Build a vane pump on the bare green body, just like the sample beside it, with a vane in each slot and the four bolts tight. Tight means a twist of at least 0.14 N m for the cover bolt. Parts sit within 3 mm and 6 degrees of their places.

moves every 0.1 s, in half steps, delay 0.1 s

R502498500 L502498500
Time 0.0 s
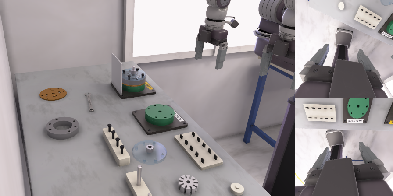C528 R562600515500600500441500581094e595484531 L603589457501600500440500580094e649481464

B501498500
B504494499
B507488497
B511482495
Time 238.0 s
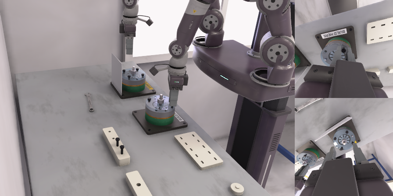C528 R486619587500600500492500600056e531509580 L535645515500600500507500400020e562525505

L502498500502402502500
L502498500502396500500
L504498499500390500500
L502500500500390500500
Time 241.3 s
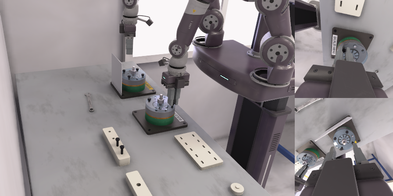C528 R486619587500600500492500600056e531509580 L535645515500600500409500460012e562524505

L504498499500504502500
L504498499500524502500
L504498499500548500500
L504498499500576500500
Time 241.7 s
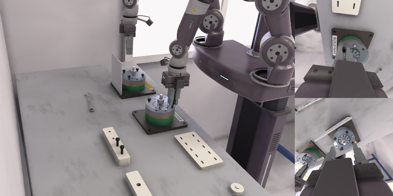C528 R486619587500600500492500600056e531509580 L535645515500600500404500471012e562524505

L504498499500600500500
L504498499498610500500
L502498498498612500500
L502498498498612500500
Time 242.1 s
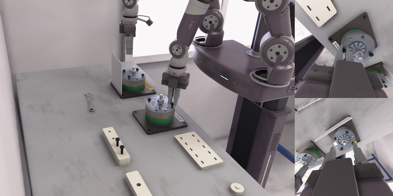C528 R486619587500600500492500600056e531509580 L535645515500600500410500544012e562524505

L502498500498610500500
L502498500498610500500
L502498500500610500500
L502498500500612502500
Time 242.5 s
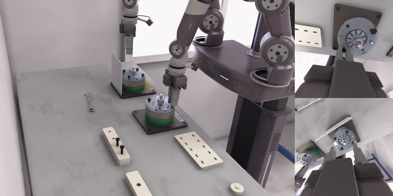C528 R486619587500600500492500600056e531509580 L535645515500600501472500596012e562524505

L502498500498610502500
L502498500498610502500
L502498500498612500500
L502498500498610500500
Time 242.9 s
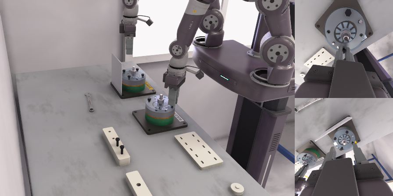C528 R486619587500600500492500600056e531509580 L535645515500600501552499585012e562524505

L502498500498610502500
L502498500500612502500
L502498500500612502500
L502498500498612502500
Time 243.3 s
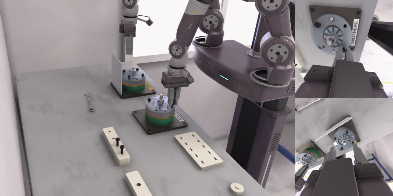C528 R486619587500600500492500600056e531509580 L535645515500600501598499519012e562524505

L502498500498610502500
L502498500500612502500
L504500499500610502500
L504500499498612502500
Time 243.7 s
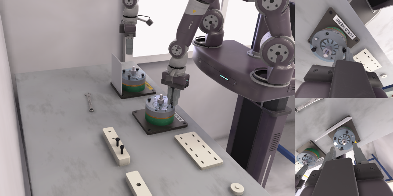C528 R486619587500600500492500600056e531509580 L535645515500600501580500440012e562524505

L504500499498610502500
L504500499500596500500
L504500499500578500500
L504498499500558500500
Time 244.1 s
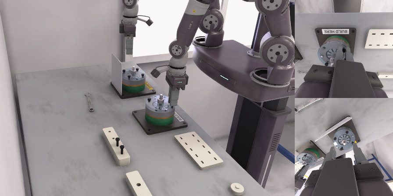C528 R486619587500600500492500600056e530509580 L535645515500600500510500401012e562524505

L504498499500542500510
L504498499500524500508
L502498500500506500500
L502498498500484500500
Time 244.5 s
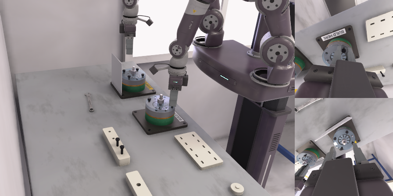C528 R486619588500600500492500600056e531509580 L535645515500600500490500401020e562524505

L502498498500466500500
L502498500500440500500
L502500500502418500500
L502500500502402500500
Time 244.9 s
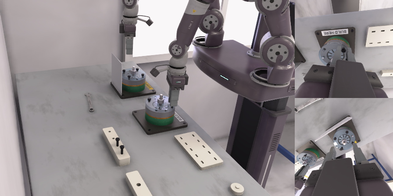C528 R486619587500600500492500600056e531509580 L535645515500600500523500403020e562524505

L502498500500394500500
L502498500500390500500
L504498497500390500500
L504498497502390500500
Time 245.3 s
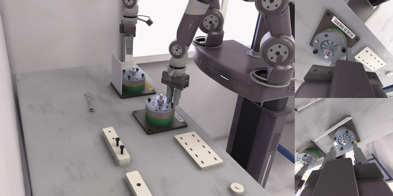C528 R486619587500600500492500600056e531509580 L535645515500600501586500448020e562524505

L502498500502390500500
L504500499500392500500
L504500499500390498500
L504498499502390500500
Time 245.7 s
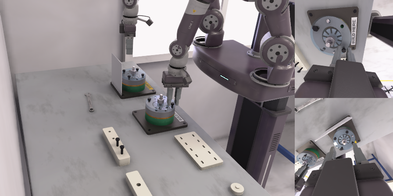C528 R486619587500600500492500600056e531509580 L535645515499600500596500528020e562524505

L502498500502388500500
L502498498502390500500
L502498498502392500500
L504498499502392500500
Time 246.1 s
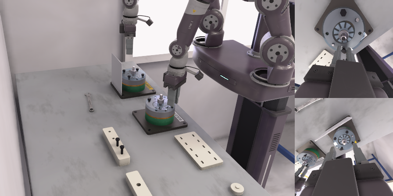C528 R486619587500600500492500600056e531509580 L535645515500600500544500590020e561524505

L504500499502390500500
L502500500502390500500
L502498500502390500500
L502498500502392500500
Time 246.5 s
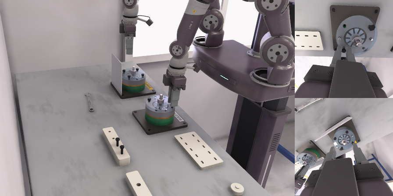C528 R486619588500600500492500600056e531509580 L535645515499600501463499593020e561524505

L502498500502392500500
L502498500502390500500
L504498499502392500500
L504500499502392500500
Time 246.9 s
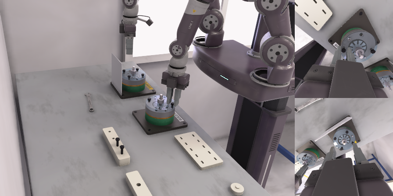C528 R486619587500600500492500600056e531509580 L535645515500600501407499537020e561524505

L502498498500394500500
L502498498500412500500
L502498500502436500500
L502498500502464500500
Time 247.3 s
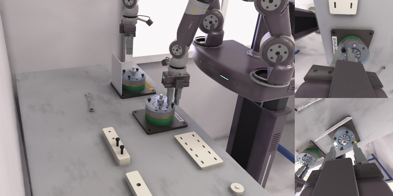C528 R486619587500600500492500600056e531509580 L535645515500600500405500468020e561524505

hold
hold
L502500500500502500480
hold
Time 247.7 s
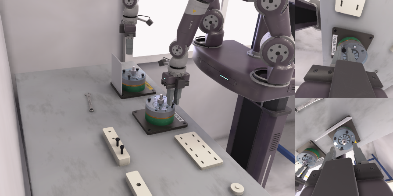C528 R486619587500600500492500600056e531509580 L535645515500600501409500458020e561524505

hold
hold
L502498500500504500500
L502498500498524500500
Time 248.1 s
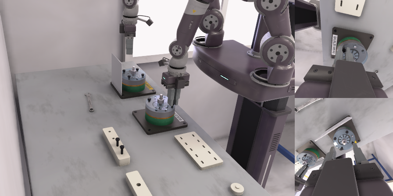C528 R486619587500600500492500600056e531509580 L535645515500600501409500459012e561524505

L502498500498548502500
L502498500500576502500
L502498500500598500500
L502498500500610500500
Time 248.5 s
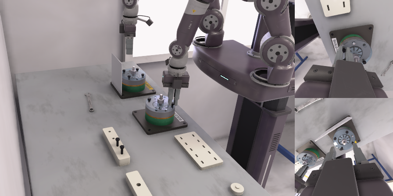C528 R486619587500600500492500600056e531509580 L535645515500600500400500502012e561524505

L502498500500612502500
L502498500498612502500
L502498500498612502500
L502498500500610500500
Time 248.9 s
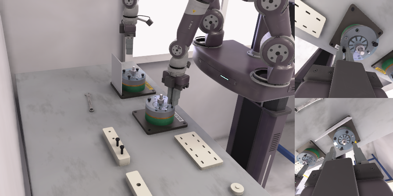C528 R486619587500600500492500600056e531509580 L535645515500600500434499575012e561524505

L502498500498612500500
L502498500498610502500
L502498500498610502500
L502498500498610500500
